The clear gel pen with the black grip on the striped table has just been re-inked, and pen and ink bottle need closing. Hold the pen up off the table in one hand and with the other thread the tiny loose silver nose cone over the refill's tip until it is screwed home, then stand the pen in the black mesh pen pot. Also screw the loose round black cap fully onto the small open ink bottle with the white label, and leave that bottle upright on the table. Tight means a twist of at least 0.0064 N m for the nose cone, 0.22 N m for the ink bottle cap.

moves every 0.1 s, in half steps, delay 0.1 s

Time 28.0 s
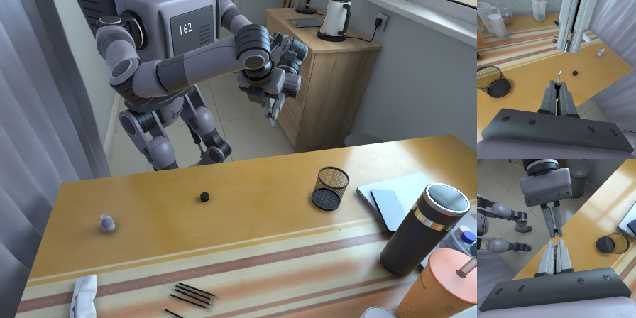C542 R518594407523582552592500460007e440576394 L520607413467557425409500540010e525600521

R503516509
hold
hold
hold
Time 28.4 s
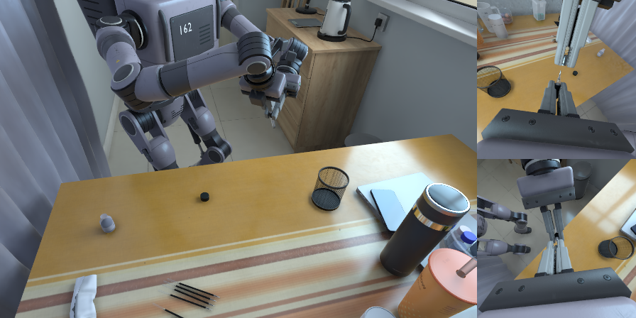C542 R519596409523582552592500460007e440577394 L520607413467557425409500540010e525600521

R502504501
R505506504
R508512509
R507516512
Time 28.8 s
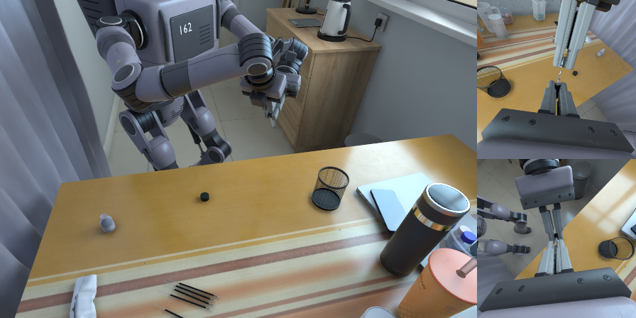C542 R520598410523582552591500460007e441578394 L520607413467557425409500540010e525600521

R505516512
R504512507
hold
hold
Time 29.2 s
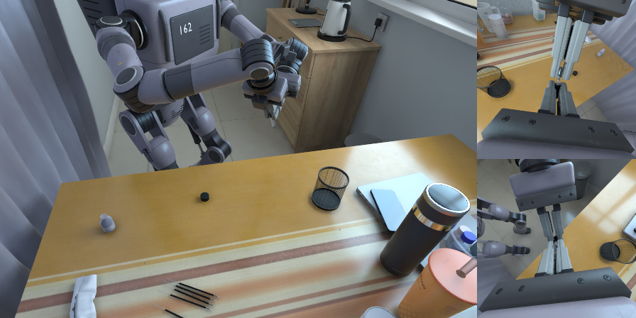C542 R521600412523582552591500460007e441579394 L520607413467557425409500540010e525600521

hold
R500502500
R499504502
R500506500
R501506496
R502504499
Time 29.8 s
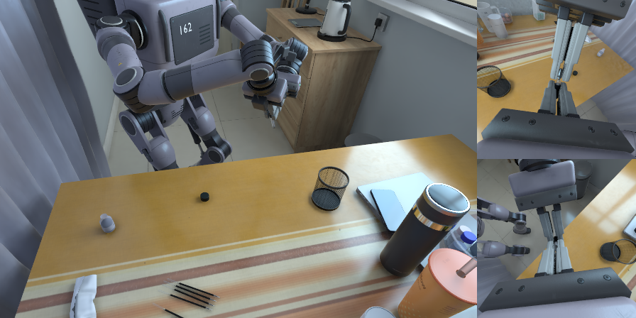C542 R521601412523582552591500460007e441580394 L520607413467557425409500540010e525600521

R503498505
hold
R500502500
hold
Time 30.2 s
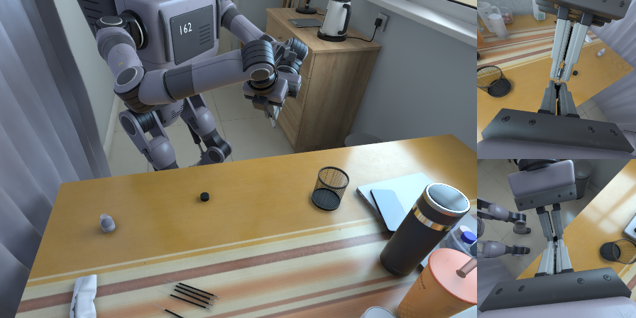C542 R521601412523582552591500460007e441579394 L520607413467557425408500540010e525600521

R501498504
R501498504
R498502499
hold
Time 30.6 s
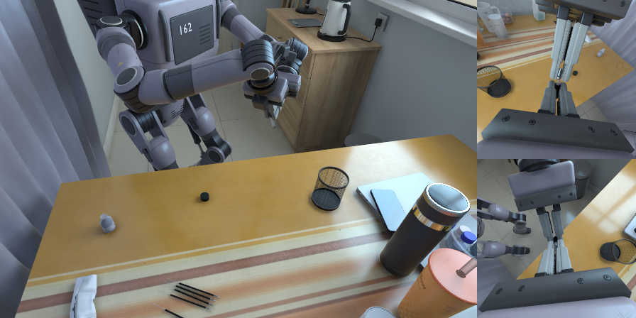C542 R521601412523582552591500460007e441579394 L520607413467557425409500540010e525600521

R501498504
R500498506
R498502499
hold
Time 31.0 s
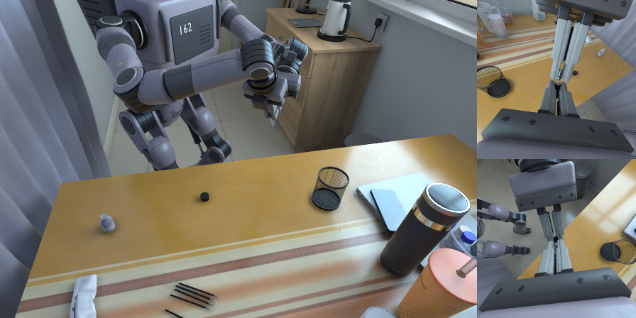C542 R521601412523582552591500460007e441580394 L520607413467557425409500541010e525600521

R501498502
hold
R502500501
R501502498
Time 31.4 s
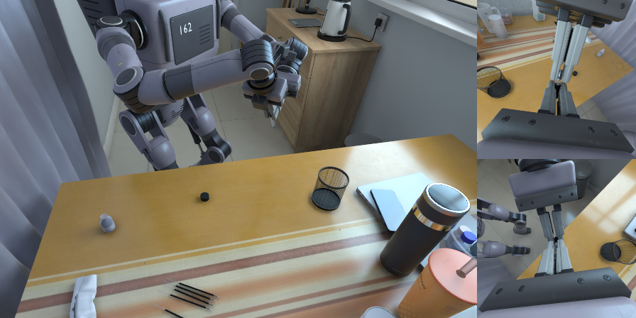C542 R521601412523582552591500460007e441579394 L520607413467557425409500541010e525600521

hold
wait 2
R500500500
hold
R498502499
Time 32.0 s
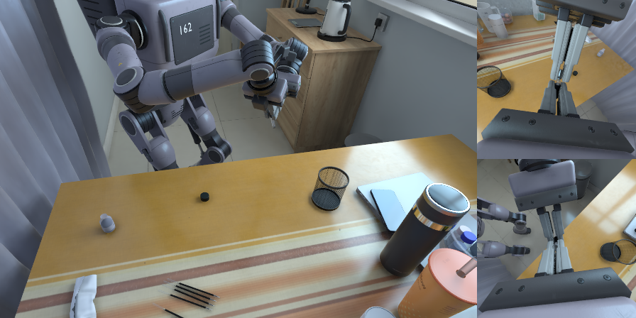C542 R521601412523582552591500460007e441580394 L520607413467557425409500540010e525600521

R496504499
R499500504
R504498507
R503500503
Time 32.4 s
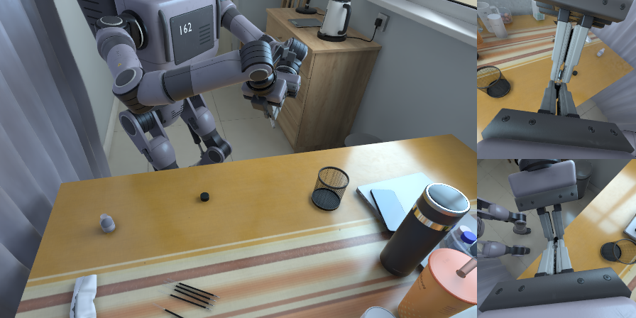C542 R521601412523582552591500459007e441580394 L520607413467557425409500541010e525600521

R499504498
R500502500
R503496505
R501498502
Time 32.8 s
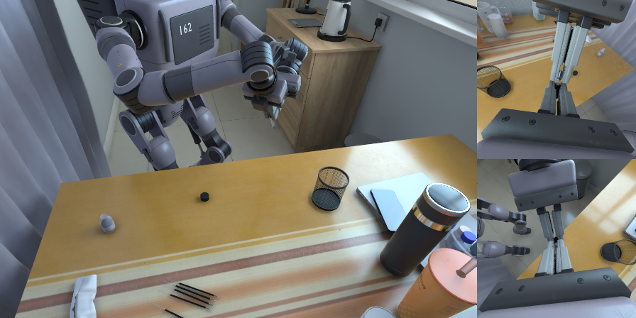C542 R521601412523582552591500459007e441580394 L520607413467557425409500541010e525600521

R499504498
R501502498
R505498504
R503498503
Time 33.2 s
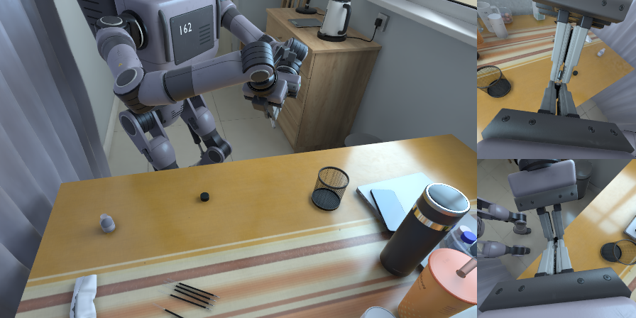C542 R521601412523582552591500460007e441580394 L521607413467557425408500540010e525600521

R499504498
R501502498500500500500
R503496503
R503496505
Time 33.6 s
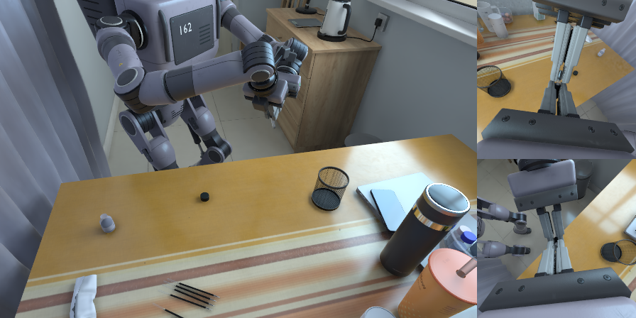C542 R521601412523582552591500460007e441579394 L521607413467557425408500540010e525600521

R499502502
hold
hold
hold
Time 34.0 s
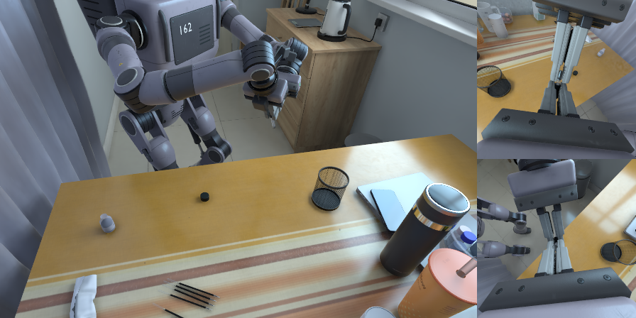C542 R521601412523582552592500460007e441580394 L520607413467557425409500540010e525600521

R499500502505516510500
R502500501514548529500
R502500501518568543500
R502500501521574546500
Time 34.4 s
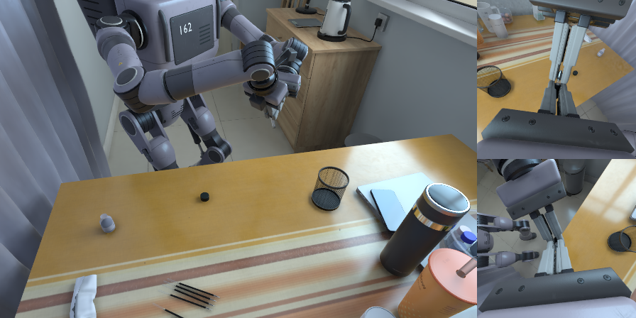C542 R521601412523582552573521435007e441579394 L520607413467557425409500540010e525600521

R499500502521574546500
R499500502521574546500
R501500502521576546500
R502500501521574546500
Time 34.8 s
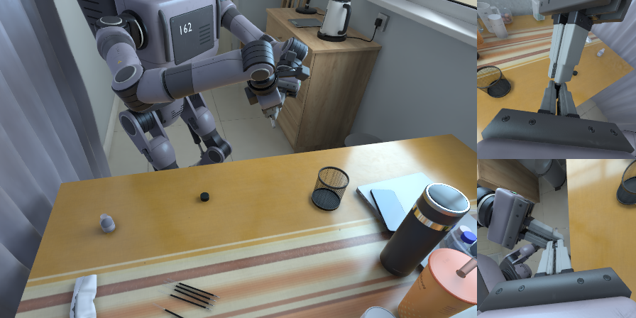C542 R521601412523582552514550415007e440578394 L520607413467557425409500541010e525600521

R500500500521574548500
R499500502521576548500
R501500502521574546500
R501500502521574546500
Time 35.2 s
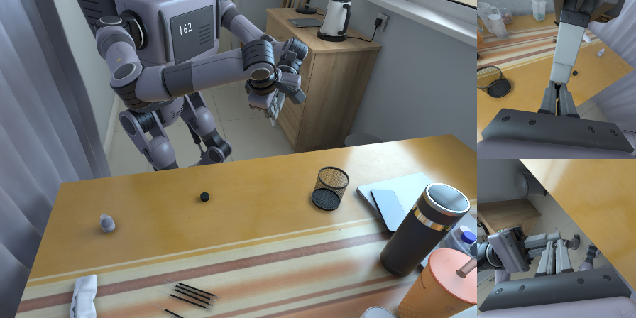C542 R521601412523582552449556434007e440576393 L520607413467557425409500541010e525600521

R502500501521574546500
R499500502521574546500
R499500502521574546500
R499498502523574547500
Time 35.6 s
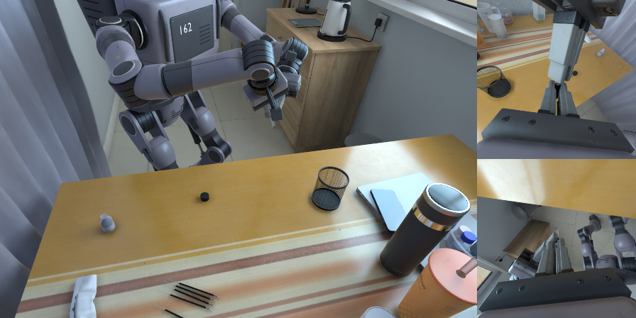C542 R521601412523583552408535484007e440575393 L520607413467557425409500541010e525600521

R501498502523576547500
R502500501521574546500
R501500502521574546500
R501500502521576546500
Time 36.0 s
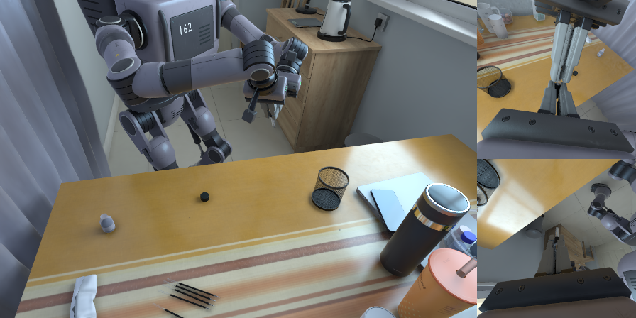C542 R521601412523582552409498542007e439573393 L520607413467557425409500540010e525600521

R499498502521574546500
R502498501521574546500
R502500501523574547500
R501500502517558534500
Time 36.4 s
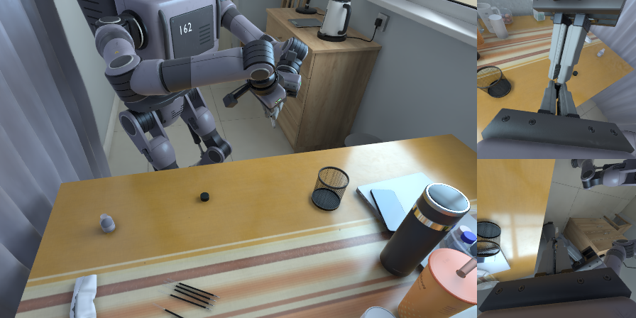C542 R521601412522582552453462580007e439572393 L520607413467557425408500540010e525600521

R499500502507528517500
R501498502
R502500501
hold
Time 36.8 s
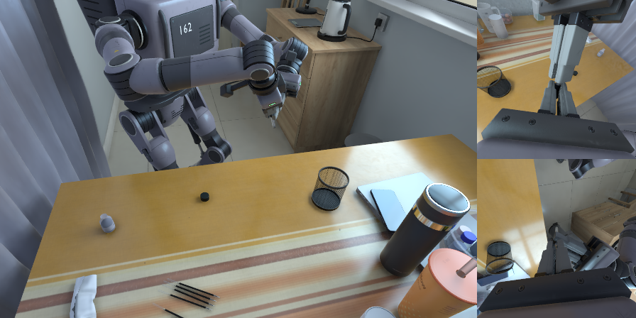C542 R521601412522582552466456583007e439571393 L520607413467557425408500540010e525600521

R500500500500500500510
R500500500500500500506
hold
hold
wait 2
